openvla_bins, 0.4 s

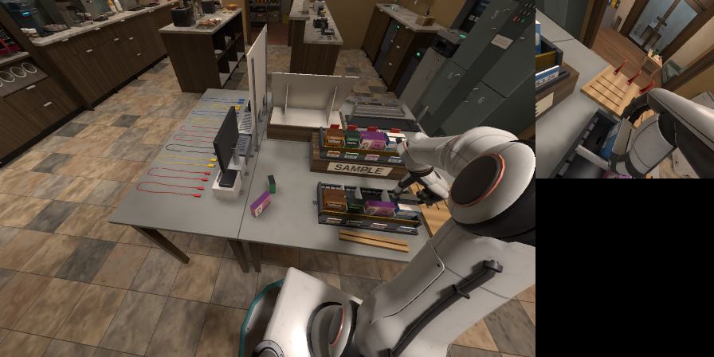R 579 76 735, -1 64 77, 99 11 -8, 76, tips 21 18 177, 34 115 178, 9 115 178, -14 61 79, -31 60 72. Base. Camera 712, 0 -63 -77

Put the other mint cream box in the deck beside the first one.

128 137 139 128 128 128 114 128 128 128 128 128 128 128 128 128 128 128 128 128 128 128 128 128 128
